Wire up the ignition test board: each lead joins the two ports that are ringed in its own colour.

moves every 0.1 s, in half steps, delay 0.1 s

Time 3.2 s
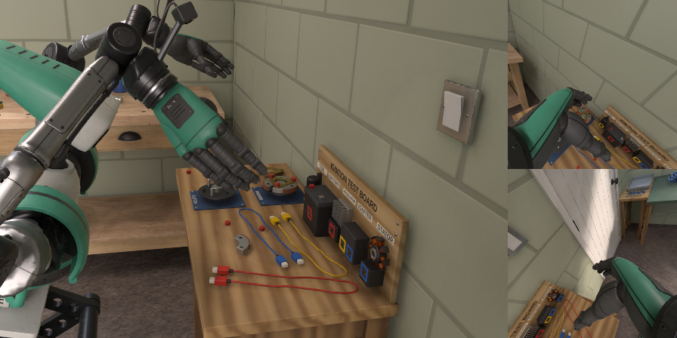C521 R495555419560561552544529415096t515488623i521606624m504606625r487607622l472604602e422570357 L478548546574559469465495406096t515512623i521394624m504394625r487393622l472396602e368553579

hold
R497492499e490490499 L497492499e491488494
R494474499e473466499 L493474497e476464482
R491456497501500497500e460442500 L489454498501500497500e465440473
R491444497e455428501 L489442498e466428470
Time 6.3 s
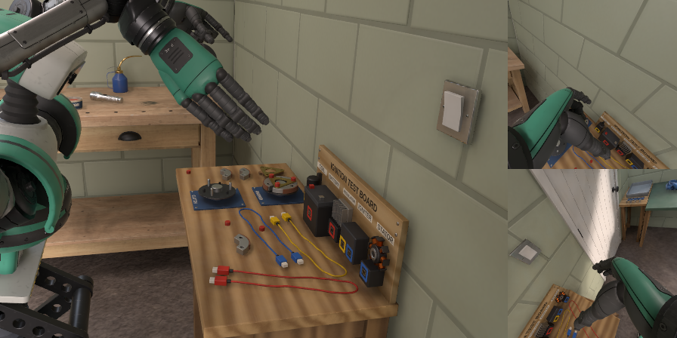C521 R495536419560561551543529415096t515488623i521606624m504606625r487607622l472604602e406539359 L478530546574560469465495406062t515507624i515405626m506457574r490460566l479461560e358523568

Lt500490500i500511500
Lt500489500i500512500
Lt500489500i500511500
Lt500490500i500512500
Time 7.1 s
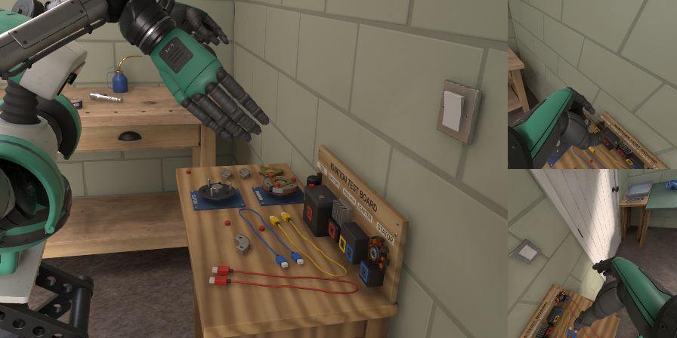C521 R495536419560561551543529415096t515488623i521606624m504606625r487607622l472604602e406539359 L478530546574560469465495406023t515481625i515430626m506457574r490460566l479461560e358524569

Lt500500499i500501500l501500500 B499490496
Lt500498500 B499481492
B499473489
B498465486
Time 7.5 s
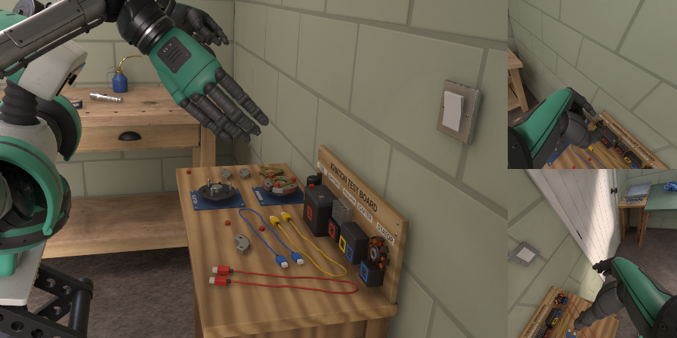C521 R495536415561562550542529414096t515488623i521606624m504606625r487607622l472604602e405539355 L480530542574559468464494407016t515476624i516434625m506457574r490460566l479461560e360524566

B497458484
B497453481
B497449479
B496445478
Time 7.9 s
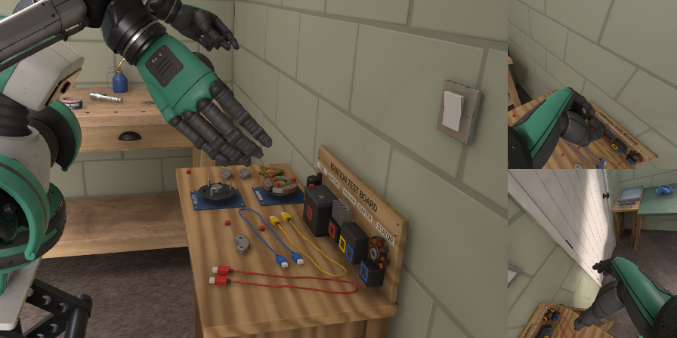C521 R496536391563561548538529412096t515488623i521606624m504606625r487607622l472604602e404539337 L487530519572560465460495409014t515474625i516433626m506457574r490460566l479461560e368524549

B496443478
B496443477
B496444477
B496446478
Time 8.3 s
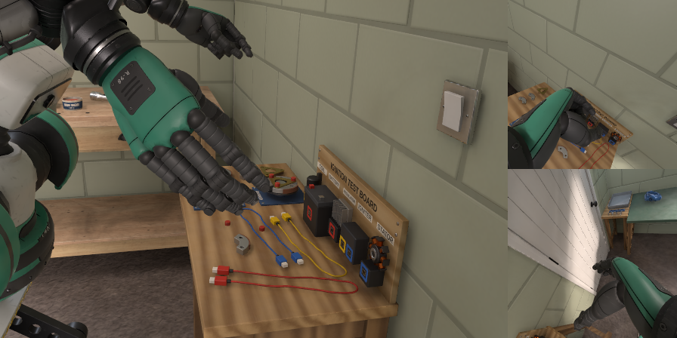C521 R495536359566561544532529410096t515488623i521606624m504606625r487607622l472604602e399539311 L494530487570560460454495411014t515474625i516433626m506457574r490460566l479461560e378524525

B497449480
B497454482
B497460484
B498467486
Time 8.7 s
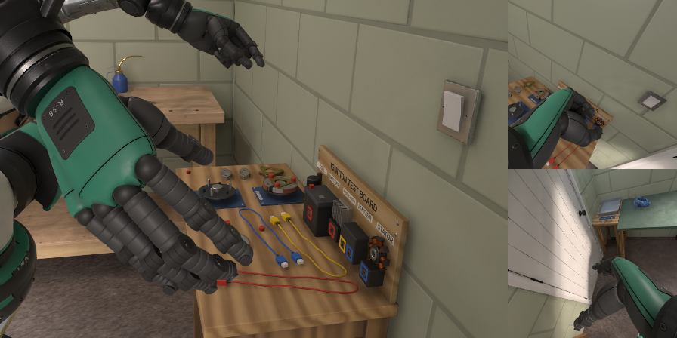C521 R493536330568561540527529408096t515488623i521606624m504606625r487607622l472604602e393539288 L499530458567560456449495414014t515474625i516433626m506457574r490460566l479461560e385524503

L497500507 B499474489
B499482493
B499491497
hold
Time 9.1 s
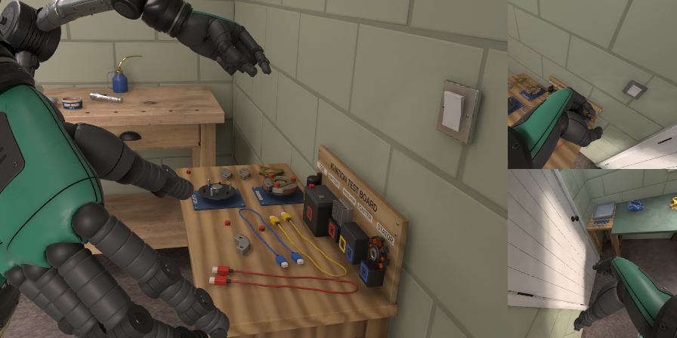C521 R490537314570561537524529407096t515488623i521606624m504606625r487607622l472604602e390539276 L501530442566560454446495416014t515474625i516433626m506457574r490460566l479461560e389523491

hold
hold
hold
hold
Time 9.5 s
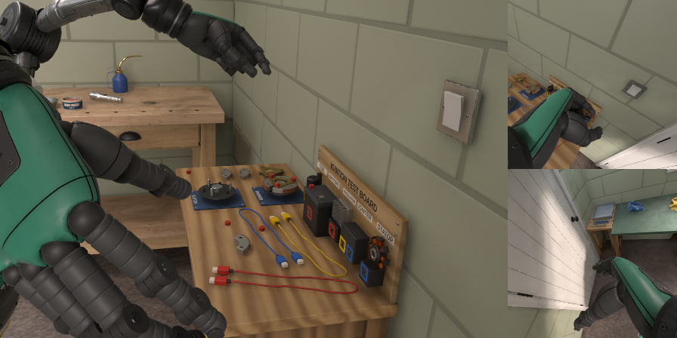C521 R490536315570561537524529407096t515488623i521606624m504606625r487607622l472604602e390539275 L501530442566559454446495416014t515474625i516433626m506457574r490460566l479461560e388524491

hold
hold
hold
hold
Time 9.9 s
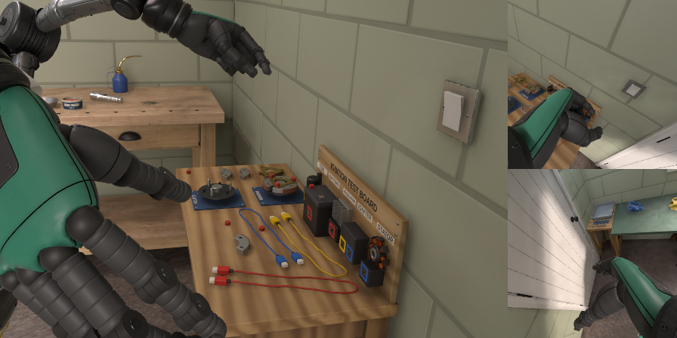C521 R490536314570561537524529407096t515488623i521606624m504606625r487607622l472604602e390539275 L501530441566560454446495416014t515474625i516433626m506457574r490460566l479461560e389524491

L500500500496500501500
L502502499487502502500
L503502501474502501500e500512514
L505502504461502502500
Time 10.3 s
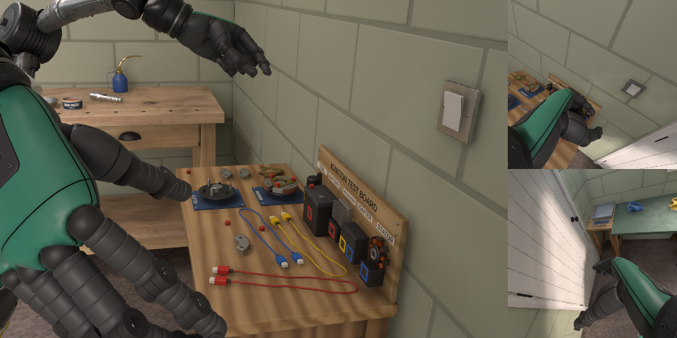C521 R490536314570561537524529407096t515488623i521606624m504606625r487607622l472604602e390539275 L501530441565558451445491417014t515474625i516433626m506457574r490460566l479461560e389524492

L507502503446502502500e499524527
L508498504431504505500e498532533
L510492508417504505500e499542539
L513484516405502505500e502552547
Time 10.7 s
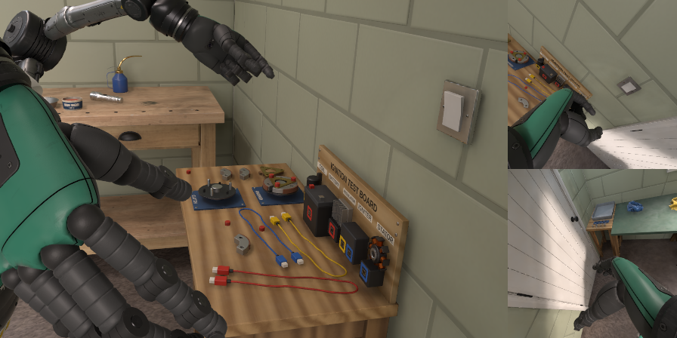C521 R490536314570561537524529407096t515488623i521606624m504606625r487607622l472604602e390539275 L502530441563537432444460427014t515474625i516433626m506457574r490460566l479461560e389529497

L516476528393498509500e503558548
L518470546381496512500e506566549
L523468564369496513500e506578549
L531472587360494516500e509588547
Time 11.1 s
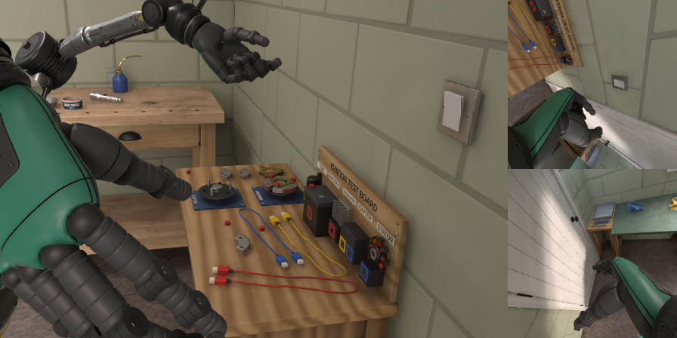C521 R490536314570561537524529407096t515488623i521606624m504606625r487607622l472604602e390539275 L506523447564482425449417477014t515474625i515433626m506457574r490460566l479461560e389541507

L539488613351492522500e513594542
L549514638343490527500e514602536
L555548651336488532500e517608529
L557588652334488536500e522614522
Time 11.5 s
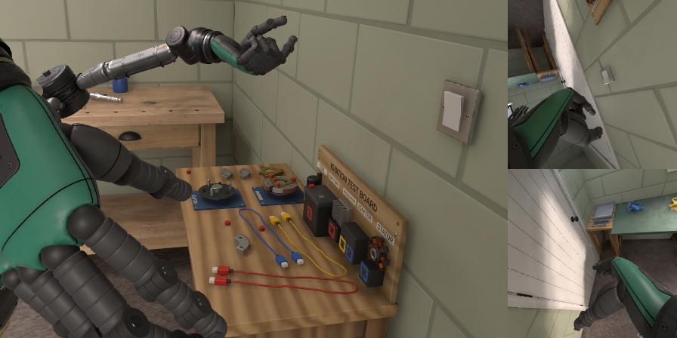C521 R490536314570561537524529407096t515488623i521606624m504606625r487607622l472604602e390539275 L514518472574436480461434564014t515474625i515433626m506457574r490460566l479461560e392560516

L554614632336492535500e525616512
L544622595342496533500e532618501
L537612555351502529500e537616490
L529596522358508529500e546610479
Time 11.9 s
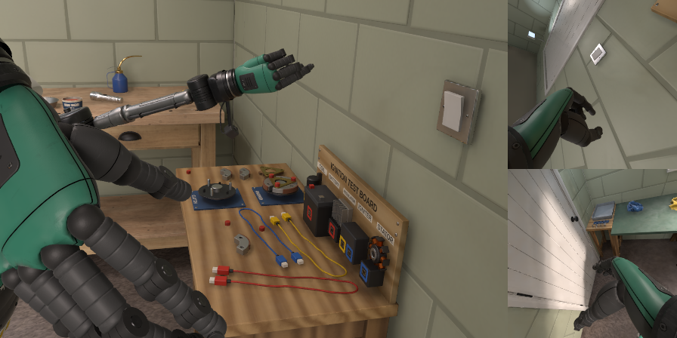C521 R490536314570561537524529407096t515488623i521606624m504606625r487607622l472604602e390539275 L526541502587478544462527588014t515474625i516433626m506457574r490460566l479461560e397584518

L524584493368512530500e552604470
L521574462381520534500e557592462
L518568430389530535500e561582455
L511556401398538539500e561572447
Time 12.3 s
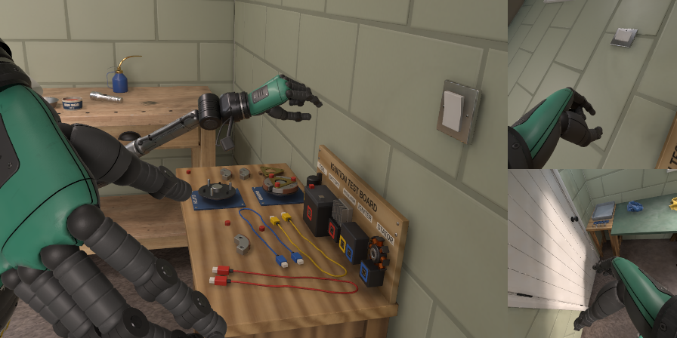C521 R490536314570561537524529407096t515488623i521606624m504606625r487607622l472604602e390539275 L532563502588539527453581534014t515474625i516433626m506457574r490460566l479461560e407606513

L501542379410546538500e562560445
L489530371420552539500e557550445
L485552397426548547500e543542450
L493606471436530562500e513532470
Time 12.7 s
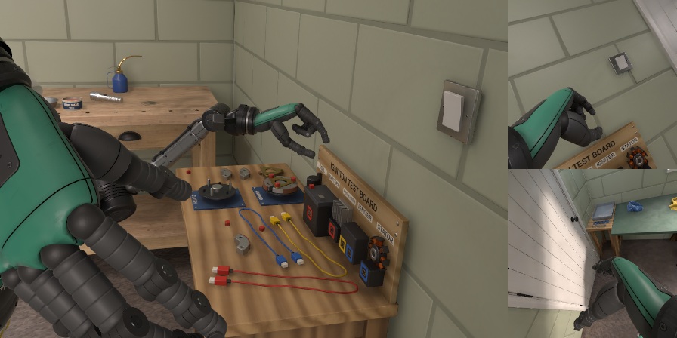C521 R490536314570561537524529407096t515488623i521606624m504606625r487607622l472604602e390539275 L532574475571561464434575497014t515474625i516433626m506457574r490460566l479461560e420619501

L500658555454502569500e481518496
L498674605474484565500
L488658616485476558500
L478634604492476549500
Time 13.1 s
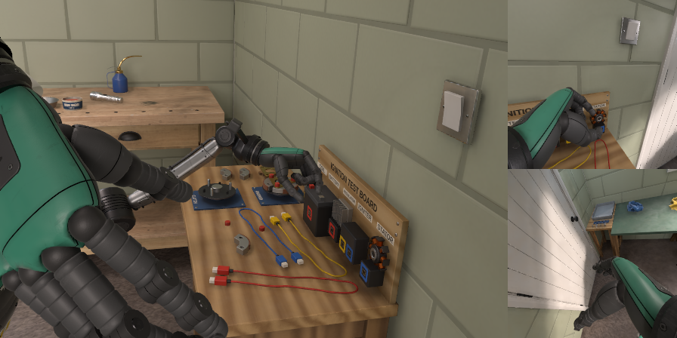C521 R490536314570561537524529407096t515488623i521606624m504606625r487607622l472604602e390539275 L530603479538566436408534480014t515474625i516433626m506457574r490460566l479461560e418625498

L472606584497480538500
L473578564497484528500
L479554545499490520500
L489530527501494512500
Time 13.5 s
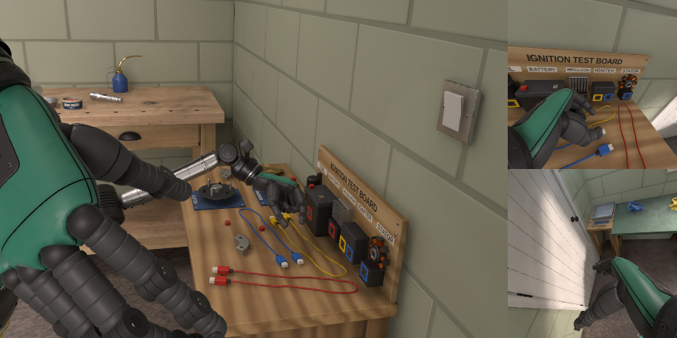C521 R490536314570561537524529407096t515488623i521606624m504606625r487607622l472604602e390539275 L524627498527572436406505466014t515474625i516433626m506457574r490460566l479461560e411624501

L495510511
L498502501
L499498498500500500500
hold
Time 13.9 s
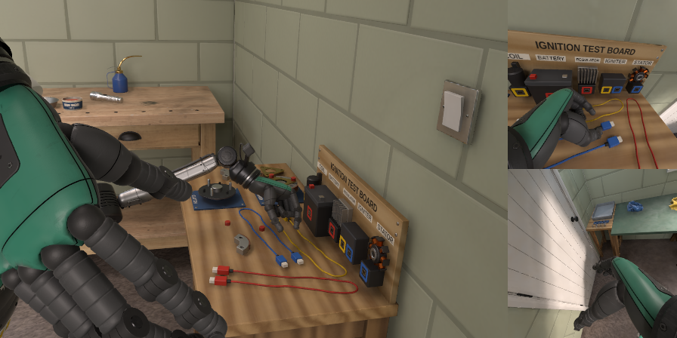C521 R490536314570561537524529407096t515488623i521606624m504606625r487607622l472604602e390539275 L523631501525573437407500463014t515474625i516433626m506457574r490460566l479461560e410624502

hold
hold
L506508491
L509516482
L512524478
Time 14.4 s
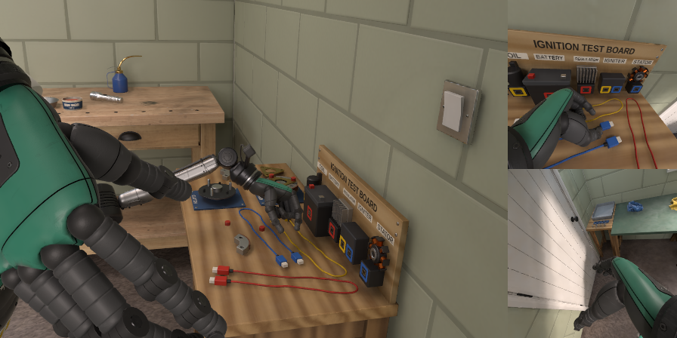C521 R490536314570561537524529407096t515488623i521606624m504606625r487607622l472604602e390539275 L523632500525573437407500463014t515474625i516433626m506457574r490460566l479461560e410624502

L512530475
L512534478500498500500
L510536479
L506534484
